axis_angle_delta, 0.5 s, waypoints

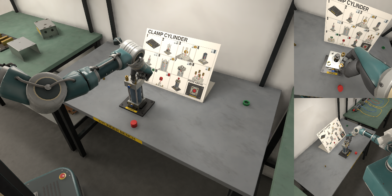R 660 -95 190, -29 24 -93, 93 30 -21, 0, tips 12 34 124, 17 56 125, 6 44 64, -10 41 57, -22 41 52. Base. Camera 381 -810 771, 31 67 -67, 88 -46 -6

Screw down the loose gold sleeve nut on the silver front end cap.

position: -0.1 -0.1 0.0; rotation: 0.01 0.00 -1.00 19.1; gripper: 0.0; thumb: 0.9 3.4 -1.6; index: 0.6 -3.1 -1.7; middle: 0.0 0.0 -0.1; ring: -0.1 0.0 -0.1; little: 0.0 0.0 -0.1
base: 0.0 0.0 0.0
